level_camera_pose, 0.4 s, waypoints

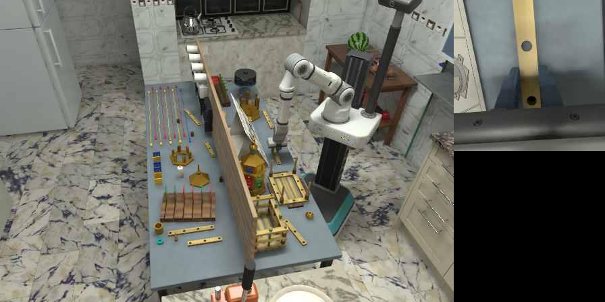R 294 1350 1621, -3 95 31, 99 -1 14, 21. Base. Camera 1369, 0 64 77, 100 0 0
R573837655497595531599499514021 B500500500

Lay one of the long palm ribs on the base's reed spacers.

R573831655497595531599499514013
